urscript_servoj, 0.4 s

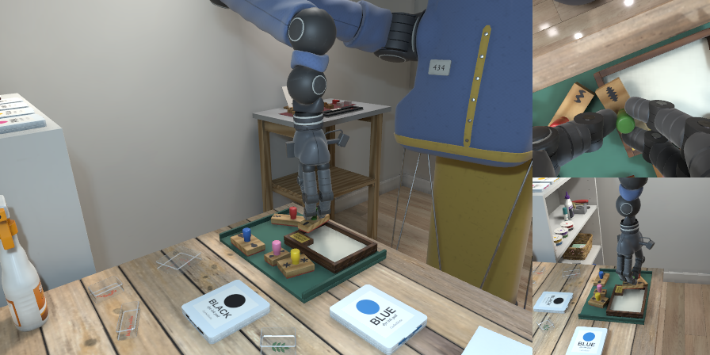R joints 110 26 -113 113 -69 13 116, 682 -55 79, -2 2 -100, 51 86 1, 5, tips 0 -15 176, 15 13 178, -15 12 178. Torso joints 558. Camera 1267 474 441, -61 -71 -34, -74 67 -5
servoj([1.9284, 0.4556, -1.9760, 1.9663, -1.2084, 0.2228, 2.0208])
rq_move(247)
set_thumb([0.000, -0.015, 0.176])
set_index([0.015, 0.013, 0.178])
set_middle([-0.015, 0.012, 0.178])
set_torso([0.558])

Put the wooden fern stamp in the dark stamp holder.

servoj([1.9146, 0.4500, -1.9611, 1.9688, -1.2146, 0.2237, 2.1653])
rq_move(255)
set_thumb([0.000, -0.011, 0.175])
set_index([0.015, 0.008, 0.176])
set_middle([-0.015, 0.008, 0.177])
